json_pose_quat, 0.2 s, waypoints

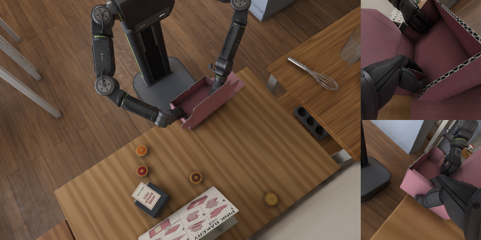R 508 -137 804, -12 -6 -99, -14 99 -4, 6, tips 19 42 101, 22 61 109, -2 60 112, -14 59 104, -29 58 95. L 533 90 793, 15 0 -99, -46 88 -7, 10, tips 12 -32 101, 17 -52 104, 3 -57 105, -10 -57 102, -23 -58 91. Base. Camera 1045 -317 2122, -35 13 -93, 53 84 -9
{"right": {"position": [0.508, -0.137, 0.804], "rotation": [0.061, 0.070, -0.995, 0.024], "gripper": 0.006, "thumb": [0.019, 0.042, 0.101], "index": [0.022, 0.061, 0.109], "middle": [-0.002, 0.060, 0.112], "ring": [-0.014, 0.059, 0.104], "little": [-0.029, 0.058, 0.095]}, "left": {"position": [0.533, 0.090, 0.793], "rotation": [0.073, -0.240, 0.968, -0.018], "gripper": 0.010, "thumb": [0.012, -0.032, 0.101], "index": [0.017, -0.052, 0.104], "middle": [0.003, -0.057, 0.105], "ring": [-0.010, -0.057, 0.102], "little": [-0.023, -0.058, 0.091]}, "base": [0.000, 0.000, 0.000]}

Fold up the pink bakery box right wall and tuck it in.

{"right": {"position": [0.509, -0.140, 0.793], "rotation": [0.068, 0.061, -0.995, 0.030], "gripper": 0.000, "thumb": [0.019, 0.051, 0.096], "index": [0.022, 0.059, 0.109], "middle": [-0.002, 0.058, 0.112], "ring": [-0.013, 0.054, 0.103], "little": [-0.030, 0.055, 0.094]}, "left": {"position": [0.535, 0.090, 0.791], "gripper": 0.020, "thumb": [0.013, -0.023, 0.104], "index": [0.017, -0.056, 0.105], "ring": [-0.010, -0.058, 0.102]}}
